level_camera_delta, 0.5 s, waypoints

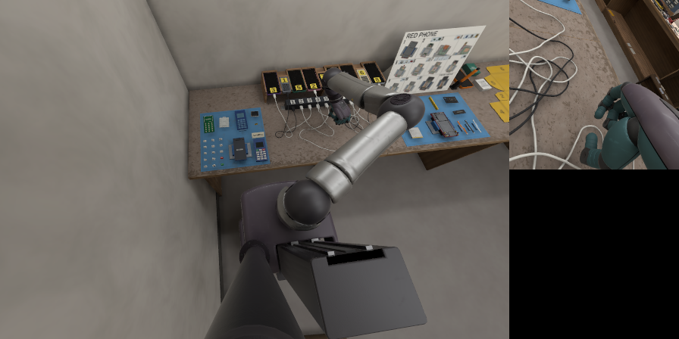R 423 734 557, 0 100 1, 77 0 -64, 12, tips 17 28 106, 17 66 108, 6 43 74, -10 40 66, -21 39 60. Base. Camera 793, 0 93 36, 100 0 0

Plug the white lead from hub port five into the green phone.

R512501404500579500500t500500500i500500500m500500500r500500500l500500500 B500500500
